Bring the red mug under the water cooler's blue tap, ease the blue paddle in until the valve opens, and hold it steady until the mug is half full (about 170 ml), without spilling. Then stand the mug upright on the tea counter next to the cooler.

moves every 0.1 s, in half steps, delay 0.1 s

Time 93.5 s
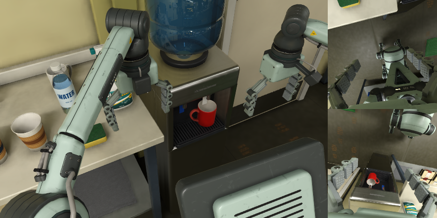C544 R565630384500600500410500457116e637594346 L482617362500600501590500543116e462580283

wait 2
R499502502499502502500
R497504503500504506500
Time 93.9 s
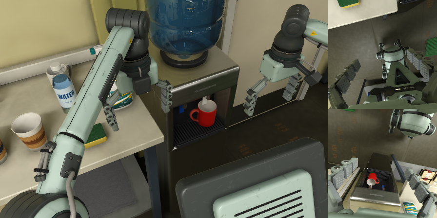C544 R565630384499600500410499457116e637594346 L482617362500600501590500543116e462580283

R495508507500506513500e515506493
R495510509500508517500e519508490
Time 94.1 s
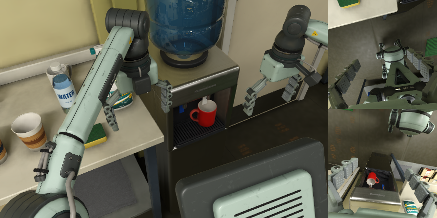C544 R564631385497600500409497458116e637594346 L482617362500600501590500543116e462580283

R492510510499510521500e525512490
R488512515497514525500e529516491
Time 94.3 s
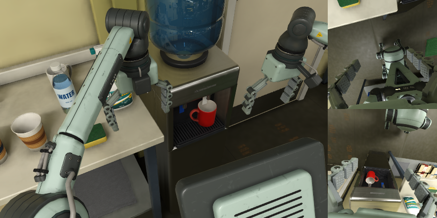C544 R564632386490599500408490462116e640595345 L482617362500600501590500543116e462580283

R485512518498516529500e532520488
R484514520498518535500e537526486
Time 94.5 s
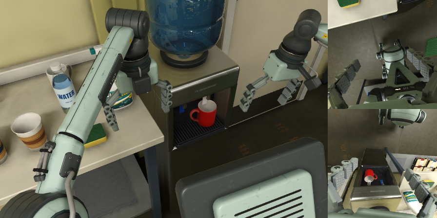C544 R562633388480598500408481467116e642597344 L482617362500600501590500543116e462580283

R481510523496522539500e542532486
R479506527495524543500e543536486
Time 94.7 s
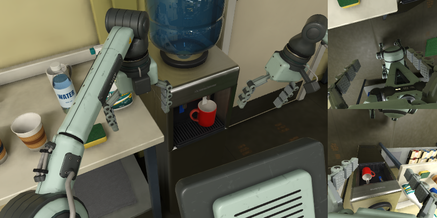C544 R560635390466594501409467474116e646599342 L482617362500600501590500543116e462580283

R476504530493526547500e545540487
R477500532490528550500e545546487
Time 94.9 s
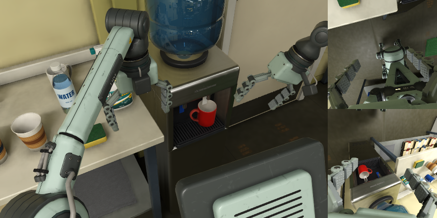C544 R558635393451587502414452484116e651603341 L482617362500600501590500543116e462580283

R478494537488530555500e545552487
R478490541487532559500e544558491
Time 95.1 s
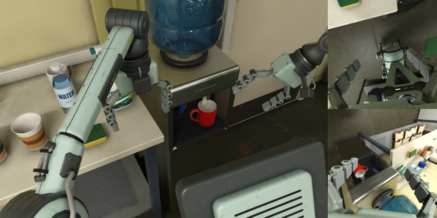C544 R555635397435576505424435495116e656608340 L482617362500600501590500543116e462580283

R479486545482534560500e541560494
R484486549480534561500e537566499
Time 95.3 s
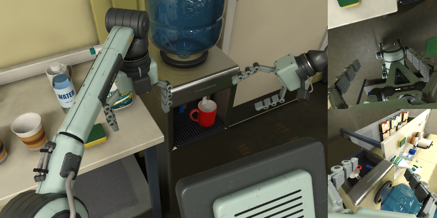C544 R552633403418555512446417512116e663617338 L482617362500600501590500543116e462580283

R489486553477536562500e534572500
R492486555473536562500e530576505
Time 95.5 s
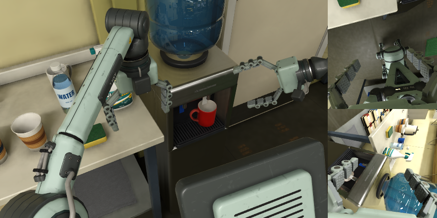C544 R551632407410541517463410522116e665621338 L482617362500600501590500543116e462580283

R496490556469536561500e521578512
R497500559465536560500e516576514
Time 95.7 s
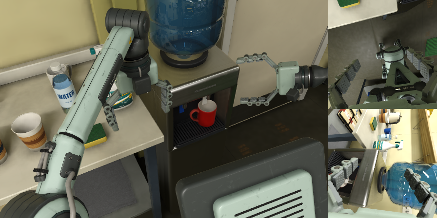C544 R550631415406517529495408539116e669634340 L482617362500600501590500543116e462580283

R500510558461536560500
R501522556458536557500
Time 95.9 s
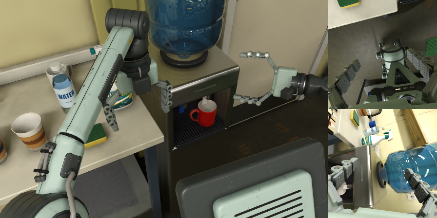C544 R550631420407504537515414548116e670638341 L482617362500600501590500543116e462580283

R496536550455534552500
R491550541455530547500
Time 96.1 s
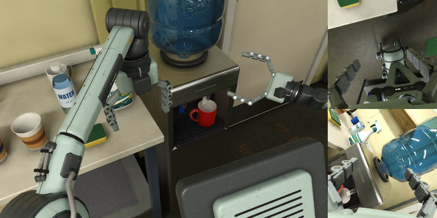C544 R550634426414493550539429558116e670646343 L482617362500600501590500543116e462580283

R486564533452530542500
R478574524450528537500e476562540 Le498500499
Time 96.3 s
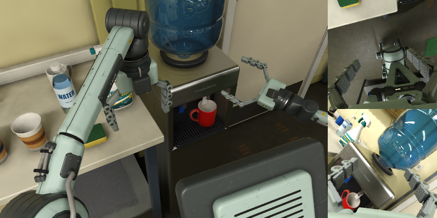C544 R549640430421487561557449564116e669654347 L482617362500600501590500543116e462580283

R474586512448526530500e472550541
R470588500453524523500e469542542
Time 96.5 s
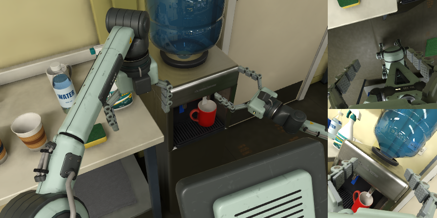C544 R546649432430490570570470565116e666662351 L482617362500600501590500543116e462580283

R470602493454522515500e463542542
R476598491458524510500e461534543
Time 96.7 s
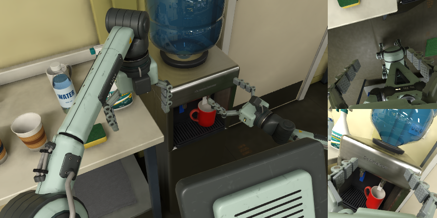C544 R543659432437498577577488563116e663667356 L482617362500600501590500543116e461580283

R485594488464524504500e462520539
R493582489472524500500e465512536
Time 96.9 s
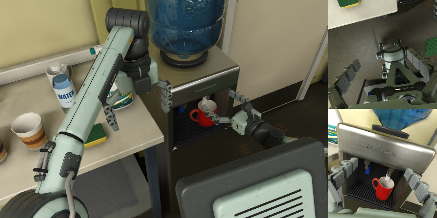C544 R540670431444509582583500556116e659671361 L482617362500600501590500543116e461580283

R499574487475524497500e463508535
R502566484479522494500e464502534
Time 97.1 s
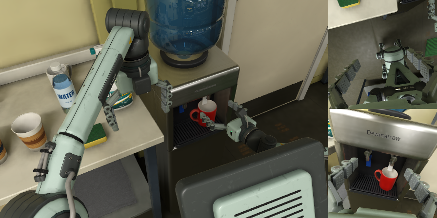C544 R540679429452517586587505548116e655672365 L482617362500600501590500543116e462580283

R504558482483520494500e467498531
R507550481488520493500e470496529
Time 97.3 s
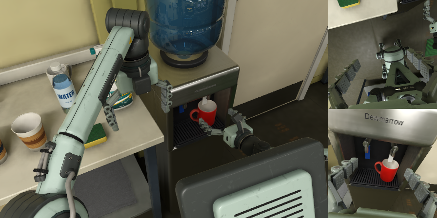C544 R540686427459524588591506541116e651672368 L482617362500600501590500543116e462580283

R511542483489518494500e469494525
R512534485492516493500e473492522
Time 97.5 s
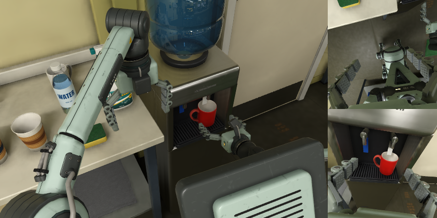C544 R541691425466529590594506533116e648672371 L482617362500600501590500543116e462580283

R512528485494514493500e476494519
R512522485496514494500e480494518
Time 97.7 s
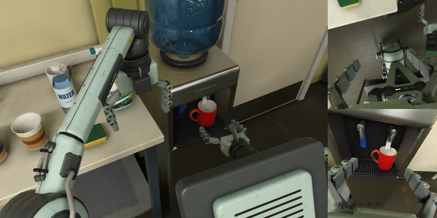C544 R542695424472532591596504528116e645671374 L482617362500600501590500543116e462580283

R511516487498512495500e479496516
R510512491500508496500e485490512
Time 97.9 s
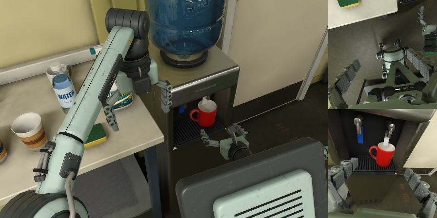C544 R544697422477533592597503523116e642671376 L482617362500600501590500543116e461580283

R507508494500506496500
R505504498
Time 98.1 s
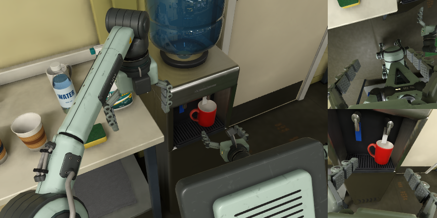C544 R545698421480533592598501520116e641670377 L482617362500600501590500543116e462580283

R503504499499502497500
hold
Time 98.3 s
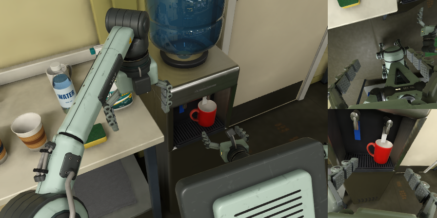C544 R545698421482534592598500519116e640670377 L482617362500600501590500543116e462580283

R500500500
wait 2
R500502506500500500472
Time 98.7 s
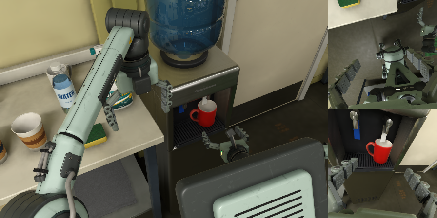C544 R545699421482534592598500519116e640670378 L482617362500600501590500543116e462580283

R497506514
R494510528
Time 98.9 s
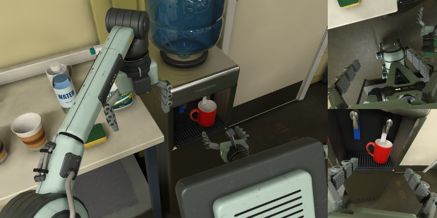C544 R545699421482534592598500519116e640670378 L482617362500600501590500543116e462580283

R490516543
R487522559
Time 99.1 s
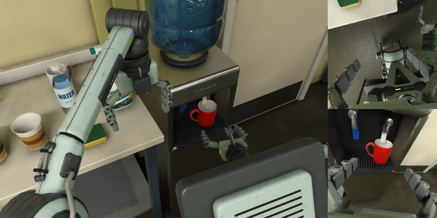C544 R545700424483534592598500519116e639670378 L482617362500600501590500543116e462580283

R484526571
R483530579
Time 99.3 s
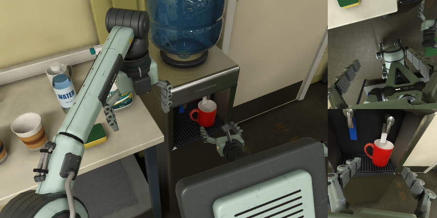C544 R543702430483534592598500519100e638671379 L482617362500600501590500543116e462580283

R483530581500498500500e479504511
R483528575e481500512
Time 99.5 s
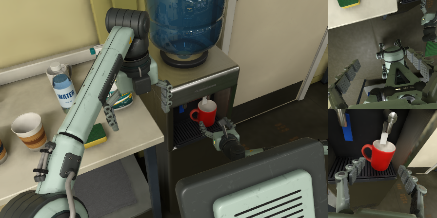C544 R542705439483534592598500518088e636672380 L482617362500600501590500543116e462580283

R487522563
R490518550
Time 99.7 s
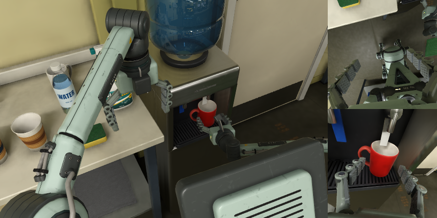C544 R540709448482534592598500519088e634672381 L482617362500600501590500543116e462580283

R492516540
R493510530
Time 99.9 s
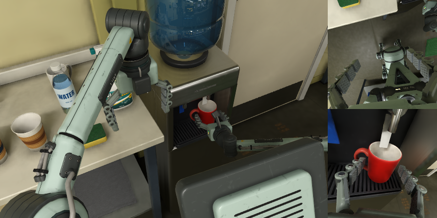C544 R539711454482534592598500519088e631673382 L482617362500600501590500543116e462580283

R496506518
R497502508
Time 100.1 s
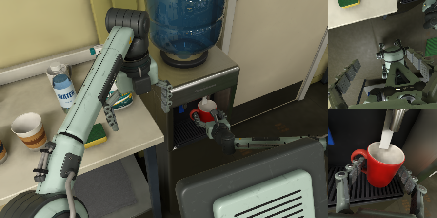C544 R538712457482534592598500519088e630673383 L482617362500600501590500543116e462580283

hold
hold
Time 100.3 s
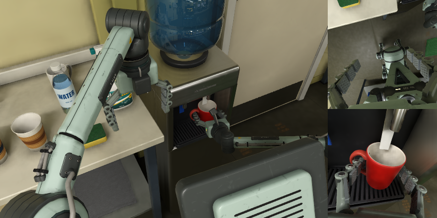C544 R538712458482534592598500519088e630673383 L482617362500600501590500543116e462580283

R500500500500500500476
R500500500
hold
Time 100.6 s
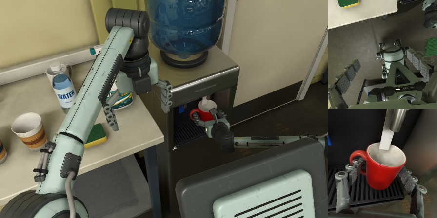C544 R538712458482534592598500519088e630673383 L482617362500600501590500543116e462580283

hold
hold
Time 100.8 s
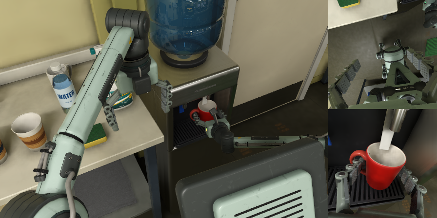C544 R538712458482534592598500519085e630673383 L482617362500600501590500543116e462580283

hold
hold
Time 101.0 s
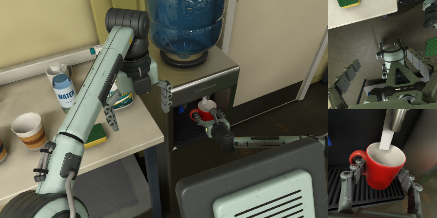C544 R538712458482534592598500519078e630673383 L482617362500600501590500543116e462580283

hold
hold
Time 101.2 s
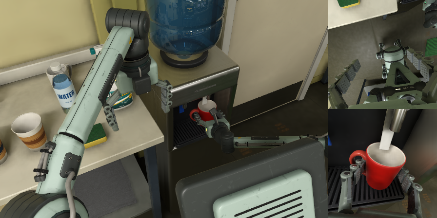C544 R538712458482534592598500519077e630673383 L482617362500600501590500543116e462580283

R500496500
R500492500
hold
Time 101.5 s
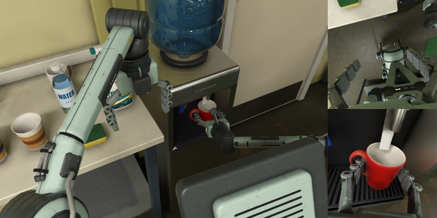C544 R538712458482534592598500519077e630673383 L482617362500600501590500543116e462580283

hold
hold
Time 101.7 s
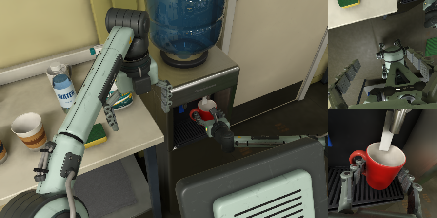C544 R538712458482535592598499519077e630673383 L482617363500600501590500543116e462580283

R498496499499498504500
R498494499497498508500
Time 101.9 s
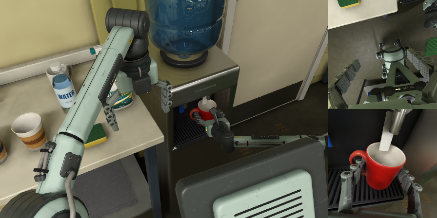C544 R537712458482535592598500520077e630673383 L482617363500600501590500543116e462580283

R498492499496496511500
R497492497494494515500
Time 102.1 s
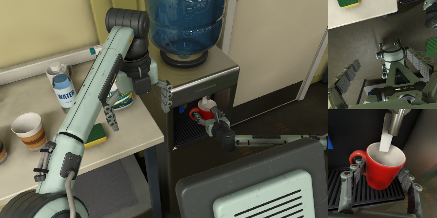C544 R537711458480535591598504521077e630673383 L482617363500600501590500543116e462580283

R495490496492494521500
R493488495491492524500
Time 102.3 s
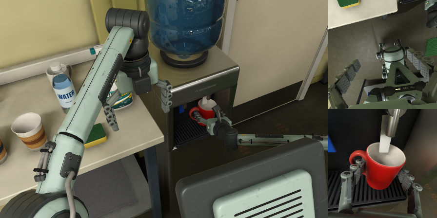C544 R537710458475536590597511523077e632672382 L482617363500600501590500543116e462580283

R493488495488490527500
R491490495488490527500
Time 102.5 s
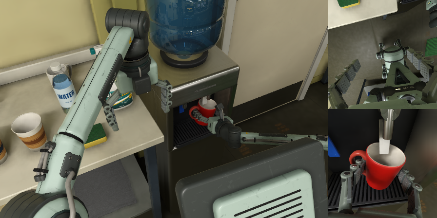C544 R536709457468537587594521525077e635672380 L482617363500600501590500543116e462580283

R491492495488492527500
R492496493488490527500
